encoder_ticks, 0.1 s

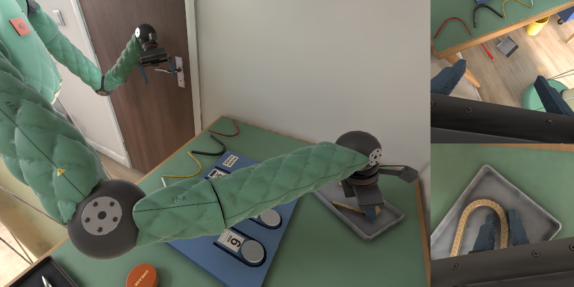R joints 39 50 -29 68 -141 70 39, 906 -732 20, 37 -26 -89, -59 -81 0, 22. L joints 19 29 -26 134 70 -88 145, 536 35 189, 4 -73 -68, -99 5 -12, 110. Torso joints 776. Camera 402 -900 500, 31 75 -59, 92 -39 -1
2488,2616,1715,2819,449,2849,2487,22,2263,2379,1757,3578,2849,1046,3703,110,776

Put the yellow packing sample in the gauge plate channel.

2481,2613,1729,2824,442,2855,2484,22,2261,2379,1757,3577,2849,1047,3702,110,777
